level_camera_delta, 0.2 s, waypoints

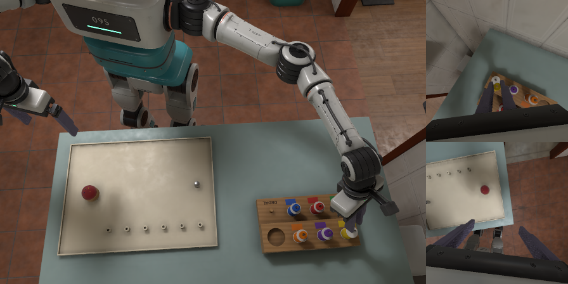R -443 787 378, 0 100 0, -97 0 25, 128. L 369 870 130, 25 91 -33, -78 -1 -62, 19. Base. Camera 1030, 0 92 38, 100 0 0

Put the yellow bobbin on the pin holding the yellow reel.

R500500500 L516504487500501499496
